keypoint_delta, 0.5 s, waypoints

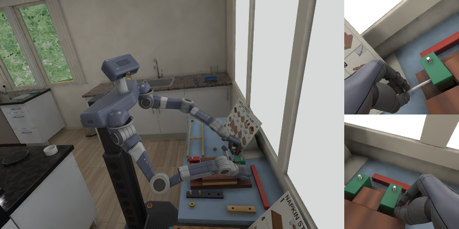R 276 804 811, 4 87 49, 100 0 -8, 0, tips 15 39 125, 17 51 126, 6 43 73, -10 40 64, -21 40 58. L 304 818 1017, -1 100 -4, -100 -1 2, 2, tips 15 -36 124, 25 -53 126, 7 -54 125, -10 -43 56, -22 -42 51. Base. Camera 887, -6 43 90, 99 13 0

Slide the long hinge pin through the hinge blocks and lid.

R500501500495499500503499499t500502500i500498500m500500500r500500501l500500500 L516501478473496504463500504t503484494i497509496m499506497r500500500l500500500 B500500500
